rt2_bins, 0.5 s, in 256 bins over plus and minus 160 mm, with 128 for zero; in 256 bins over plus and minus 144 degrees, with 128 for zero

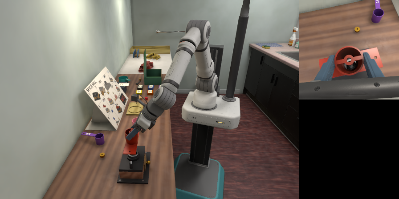R 627 -241 203, 11 -61 -78, -98 -18 0, 55. Base. Camera 1231 90 704, -83 -33 -45, -36 93 -2

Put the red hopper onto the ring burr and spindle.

0 128 128 120 128 128 128 141 128 128 128
